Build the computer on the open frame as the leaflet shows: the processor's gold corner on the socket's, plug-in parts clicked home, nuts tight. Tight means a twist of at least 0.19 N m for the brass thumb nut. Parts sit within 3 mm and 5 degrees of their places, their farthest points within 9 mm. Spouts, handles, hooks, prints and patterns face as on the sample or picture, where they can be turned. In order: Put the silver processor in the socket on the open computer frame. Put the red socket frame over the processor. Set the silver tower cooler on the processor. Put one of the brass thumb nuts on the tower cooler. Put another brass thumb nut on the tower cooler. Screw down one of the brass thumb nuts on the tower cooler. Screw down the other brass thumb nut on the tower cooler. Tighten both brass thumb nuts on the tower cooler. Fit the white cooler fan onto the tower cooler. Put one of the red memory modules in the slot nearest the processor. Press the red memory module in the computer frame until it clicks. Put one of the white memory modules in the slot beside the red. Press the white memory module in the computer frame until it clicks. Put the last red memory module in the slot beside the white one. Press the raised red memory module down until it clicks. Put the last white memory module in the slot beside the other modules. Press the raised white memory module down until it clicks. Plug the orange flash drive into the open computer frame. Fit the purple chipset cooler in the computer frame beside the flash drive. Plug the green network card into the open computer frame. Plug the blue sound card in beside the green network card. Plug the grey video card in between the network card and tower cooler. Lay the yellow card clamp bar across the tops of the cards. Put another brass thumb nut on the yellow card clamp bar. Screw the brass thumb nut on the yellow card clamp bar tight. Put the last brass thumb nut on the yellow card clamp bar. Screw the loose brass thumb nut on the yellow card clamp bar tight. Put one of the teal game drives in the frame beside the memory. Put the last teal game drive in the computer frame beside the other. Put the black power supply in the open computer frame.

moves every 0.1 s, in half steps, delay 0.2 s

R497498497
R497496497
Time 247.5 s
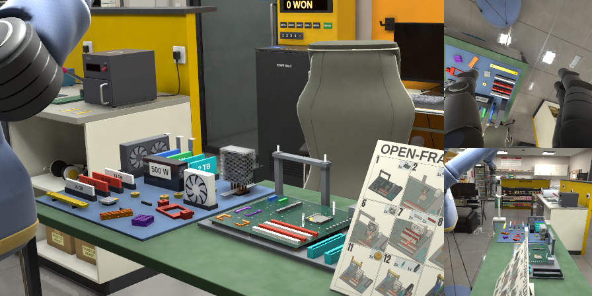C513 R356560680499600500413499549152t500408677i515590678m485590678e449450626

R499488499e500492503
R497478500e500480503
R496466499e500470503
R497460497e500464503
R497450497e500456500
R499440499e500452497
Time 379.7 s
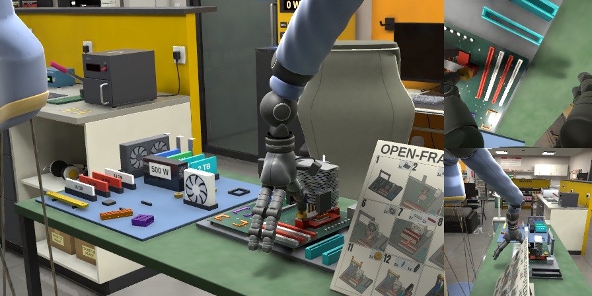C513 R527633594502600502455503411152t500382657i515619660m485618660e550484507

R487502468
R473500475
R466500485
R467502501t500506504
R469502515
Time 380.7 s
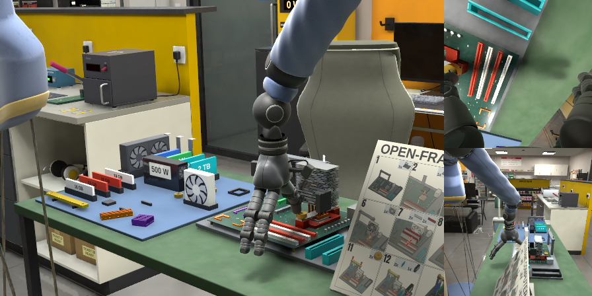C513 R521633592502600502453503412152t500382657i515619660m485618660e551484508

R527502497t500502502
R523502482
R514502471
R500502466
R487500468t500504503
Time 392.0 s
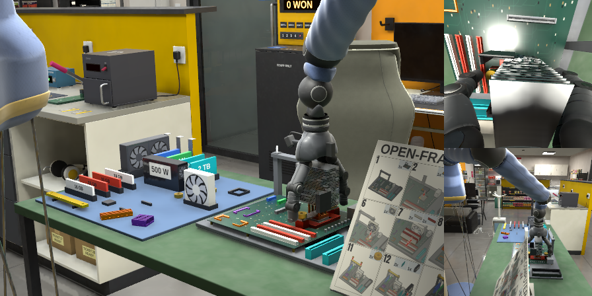C513 R547630625500600500573500568132t500422677i515576678m485577679e556491532

Rt500498501i500498501m500500501
Rt500508503i500492502m500493502
Rt500522503i500483502m500484502
Rt500531502i500476502m500476502
hold
Rt500533500i500474501m500473501
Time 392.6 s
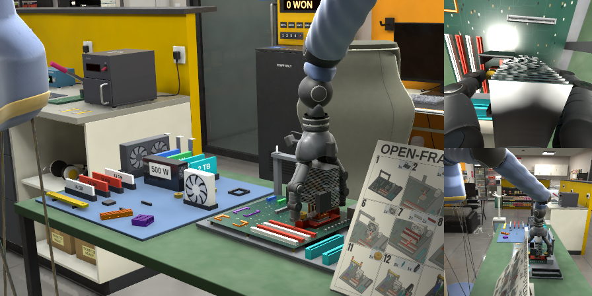C513 R547630625500600500573500568124t500426678i515571678m485573679e556491532

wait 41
R497498498500502500500
R496498499500504500500m500473501
R496496499500506500500
R496496499500506500500
R496498499500506500500
R496498499500506500500m500472501
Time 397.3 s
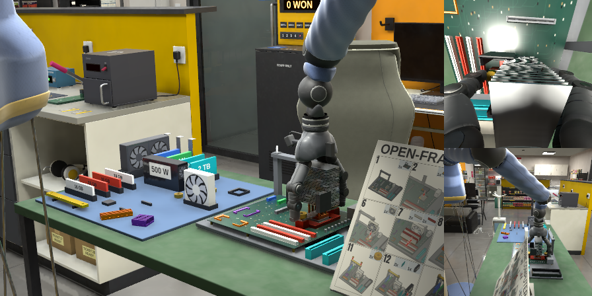C513 R547630626500600500575500566121t500427677i515570679m485573679e556491532

R496496499500506500500
R496496499500506500500
hold
Rm500472501
hold
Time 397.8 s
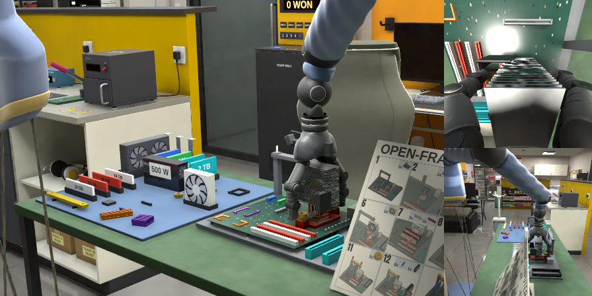C513 R547630627500600501578500562119t500429677i515568679m485572679e556491532

hold
Rt500529501
Rt500529500i500478500
hold
hold
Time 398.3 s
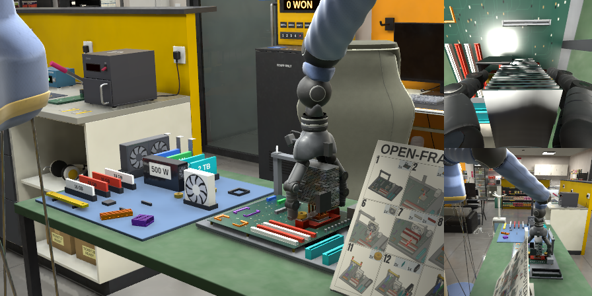C513 R547630627500600501579500562118t500429678i515567679m485572679e556491532

Rm500471501
hold
hold
hold
hold
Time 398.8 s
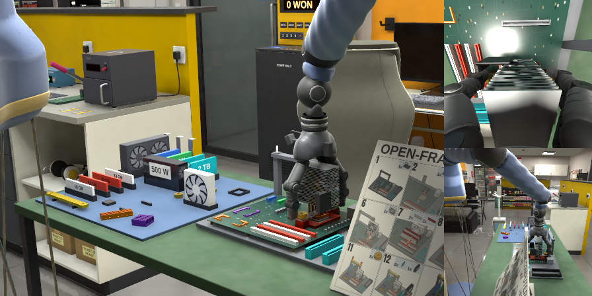C513 R546630627500600501579500562117t500430677i515567679m485572679e556491532

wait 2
Rt500522501i500484501m500478501
Rt500507501i500495501m500493501
Rt500499500i500501500m500501500
Rt500498500i500502500m500502500
Rt500497500i500502500m500502500
Rt500496500i500503500m500503500
Rt500493499i500508500m500506500
Rt500495499i500509499m500506500
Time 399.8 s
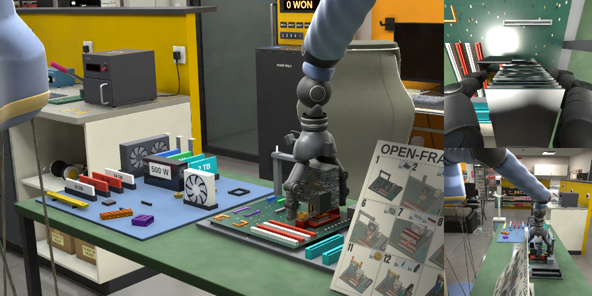C513 R546630626500600501578500563125t500426677i515571679m485576678e556491532

R500498497i500507499m500502500
Rm500497500
Ri500499500m500496500
R498496499498492499500m500497500
R501496496498486499500t500505500i500495500m500497500
